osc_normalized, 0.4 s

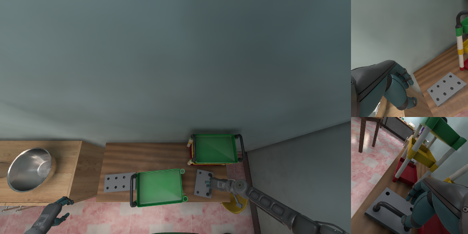R 144 -238 134, 0 1 -100, 18 98 1, 37, tips 15 21 124, 24 73 125, 6 73 125, -10 40 66. L 58 498 367, 0 0 -100, -100 0 0, 30, tips 15 -24 124, 24 -70 125, 6 -69 125, -10 -41 66. Base. Head 0 69. Camera 216 0 1143, 36 0 -93, 0 -100 0

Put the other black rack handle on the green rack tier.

[-0.020, 0.000, -0.119, 0.000, 0.000, 0.000, 0.24, 0.000, 0.000, 0.000, 0.000, 0.000, 0.000, 0.000, 0.000, 0.000, 0.000, 0.000, 0.000, 0.000, 0.000, 0.000, 0.000, 0.000, 0.000, 0.37, 0.000, 0.000, 0.000, 0.000, 0.000, 0.000, 0.000, 0.000, 0.000, 0.000, 0.000, 0.000, 0.000, 0.000, 0.000, 0.000, 0.000]
